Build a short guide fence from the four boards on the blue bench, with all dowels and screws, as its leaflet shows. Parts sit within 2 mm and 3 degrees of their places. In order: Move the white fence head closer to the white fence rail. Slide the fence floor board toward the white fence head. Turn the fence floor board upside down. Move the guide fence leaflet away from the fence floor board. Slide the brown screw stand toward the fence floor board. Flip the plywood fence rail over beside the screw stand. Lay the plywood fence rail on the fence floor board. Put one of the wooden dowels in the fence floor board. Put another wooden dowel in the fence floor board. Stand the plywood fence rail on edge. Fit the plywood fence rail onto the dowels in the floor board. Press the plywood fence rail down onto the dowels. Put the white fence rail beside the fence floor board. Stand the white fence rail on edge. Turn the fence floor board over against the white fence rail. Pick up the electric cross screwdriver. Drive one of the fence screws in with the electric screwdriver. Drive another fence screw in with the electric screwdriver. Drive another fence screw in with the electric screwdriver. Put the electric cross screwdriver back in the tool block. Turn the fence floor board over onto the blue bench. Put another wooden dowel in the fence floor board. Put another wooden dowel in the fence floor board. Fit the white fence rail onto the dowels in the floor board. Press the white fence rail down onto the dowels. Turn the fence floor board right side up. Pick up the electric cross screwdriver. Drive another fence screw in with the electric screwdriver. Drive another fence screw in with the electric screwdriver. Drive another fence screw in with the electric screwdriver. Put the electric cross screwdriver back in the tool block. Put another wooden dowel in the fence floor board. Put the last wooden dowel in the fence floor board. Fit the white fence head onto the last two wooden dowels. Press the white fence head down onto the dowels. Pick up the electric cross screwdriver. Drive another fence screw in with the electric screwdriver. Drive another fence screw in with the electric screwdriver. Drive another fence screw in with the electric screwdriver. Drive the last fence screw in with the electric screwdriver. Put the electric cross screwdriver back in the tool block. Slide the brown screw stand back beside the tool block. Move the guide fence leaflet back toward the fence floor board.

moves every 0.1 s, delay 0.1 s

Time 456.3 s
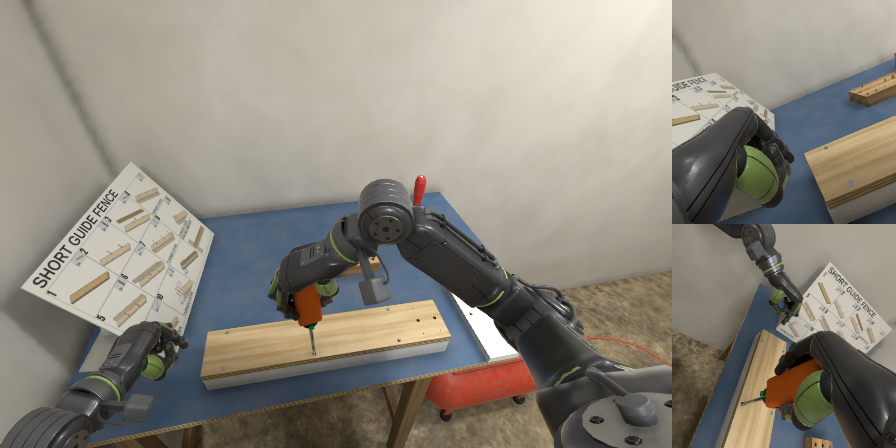C539 R487607326497600504400497499032t498520622i523562624m503572625r487578621l472568609e573602318 L427635328526583549516546413000t521456580i517452624m506456575r490460566l478462559e406623210

R501512501
hold
hold
R501512500
hold
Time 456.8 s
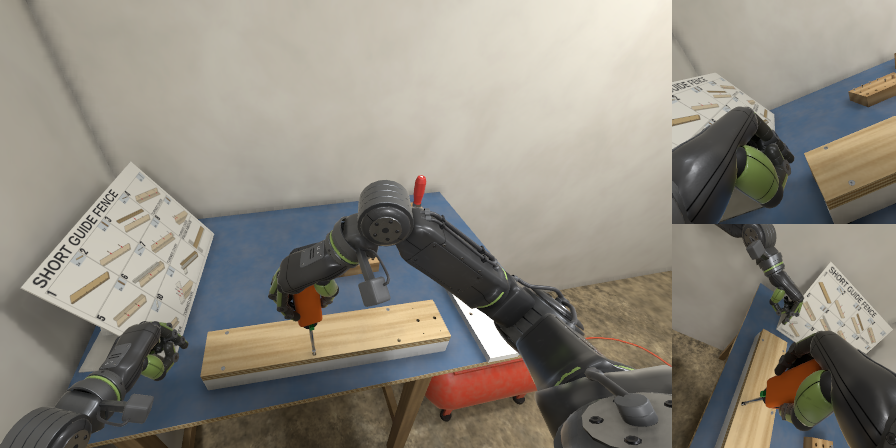C539 R487608326497600504400497499032t497520622i523562624m503572625r487578621l472568609e573602318 L427635328526583549516546413000t521456580i517452624m506456575r490460566l478462559e406623210

hold
hold
R501512501
hold
hold
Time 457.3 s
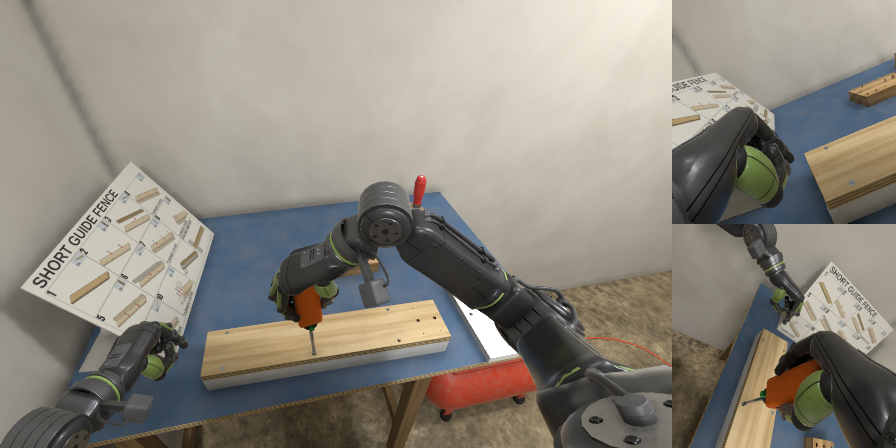C539 R487608326497600504400497499032t497520622i523562624m503572625r487578621l472568609e573602317 L427635328526583549516546413000t521456580i517452624m506456575r490460566l478462559e406623210

R501512500
hold
hold
hold
R501512500
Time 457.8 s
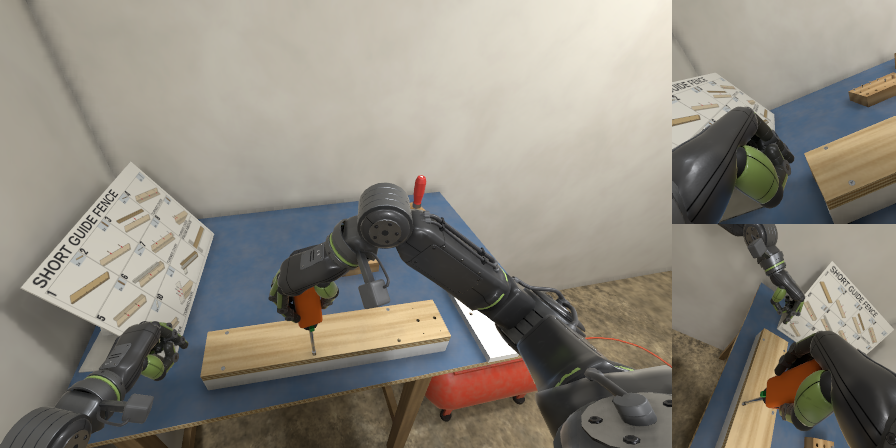C539 R487609326497600504400497499032t497520622i523562624m503572625r487578621l472568609e573602317 L427635328526583549516546413000t521456580i517452624m506456575r490460566l478462559e406623210

hold
hold
R501512501
hold
R501512500
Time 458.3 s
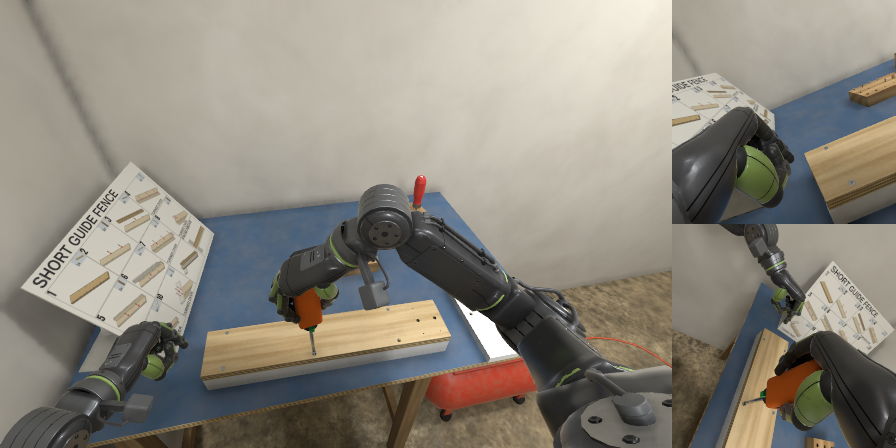C539 R487609326497600504400497499032t497520621i523562623m503572625r487578621l472568609e574602317 L427635328526583549516546413000t521456580i517452624m506456575r490460566l478462559e406623210

hold
R501512500
hold
R501512501
hold
